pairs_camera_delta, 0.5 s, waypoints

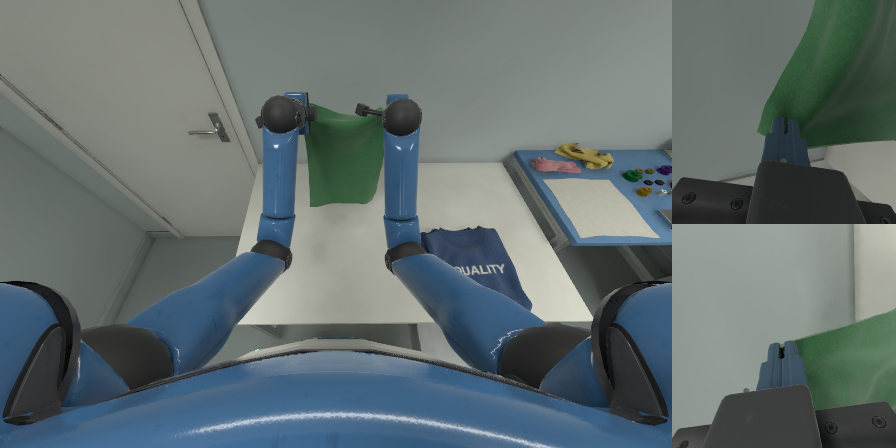R 165 -324 660, 13 -47 87, 3 88 47, 4. L -84 -326 656, 13 -47 87, 2 88 47, 2. Base. Head 0 57. Camera 1632, 0 -54 -84

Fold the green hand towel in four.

R: position x=+2 y=-10 z=-8 rotation rx=+1.3 ry=-0.4 rz=+1.2 grip=-4 | L: position x=+2 y=-11 z=-5 rotation rx=+1.2 ry=-0.2 rz=+0.9 grip=-2 | base forward=+0 left=+0 turn_left=+0.0 | head pan=+0.2 tilt=+0.0
